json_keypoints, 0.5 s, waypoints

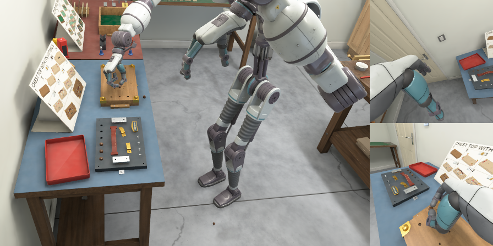R 648 -275 903, -12 43 -90, 96 26 -1, 1, tips 24 41 133, 27 70 136, 9 55 81. L 646 428 1415, 0 0 -100, -100 0 0, 119, tips 21 14 152, 30 -130 154, 6 -130 154. Base. Camera 1181 1108 1906, -45 -63 -64, -86 51 10
{"right": {"points": [663.0, -326.3, 1010.3, 638.0, -277.8, 902.9, 658.5, -272.2, 902.7], "thumb": [24.0, 40.8, 133.3], "index": [27.0, 70.0, 136.0], "middle": [8.8, 54.9, 80.9]}, "left": {"points": [646.2, 427.7, 1534.9, 576.4, 427.6, 1415.1, 715.4, 427.5, 1414.7], "thumb": [21.4, 13.5, 151.9], "index": [29.9, -129.6, 153.6], "middle": [5.8, -130.1, 154.5]}, "base": [0.0, 0.0, 0.000]}

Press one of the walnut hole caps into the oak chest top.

{"right": {"points": [672.1, -352.5, 968.7, 640.6, -274.2, 882.8, 660.0, -268.9, 882.9], "thumb": [24.6, 43.5, 131.4], "index": [27.9, 67.4, 133.6], "middle": [8.8, 55.0, 80.8]}, "left": {"points": [645.8, 427.2, 1536.1, 575.9, 427.1, 1416.3, 714.9, 426.9, 1415.9]}, "base": [0.0, 0.1, 0.000]}
